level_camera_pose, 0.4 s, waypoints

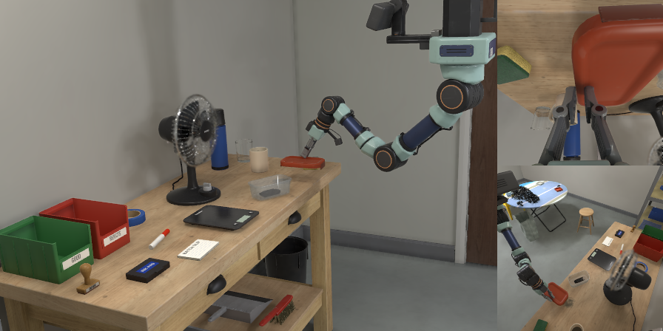R 189 646 2353, -47 86 22, -42 0 -91, 11. Base. Camera 1574, -2 28 96, 100 6 0
R547661838453586522458500409011 B500500500

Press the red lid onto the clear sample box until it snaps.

R532659815443582496503498400007
